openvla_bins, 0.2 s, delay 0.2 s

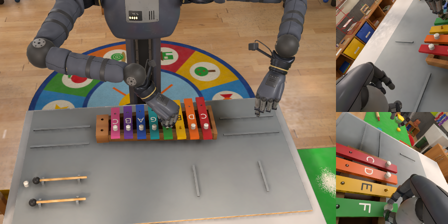R -1 39 1401, -1 71 71, 94 24 -23, 4, tips 15 33 124, 16 58 126, 7 45 63, -10 42 56, -22 42 51. L 307 -10 1376, -1 70 71, 49 -62 62, 14, tips 15 -27 124, 15 -68 126, 6 -43 74, -10 -40 66, -22 -39 59. Camera 1104, 1 -71 -71

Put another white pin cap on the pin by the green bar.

128 129 128 128 128 128 0 128 128 128 128 128 128 128 128 128 128 128 128 128 128 128 128 128 128 128 128 128 37 128 128 128 128 128 128 128 128 128 128 128 128 128 128 128
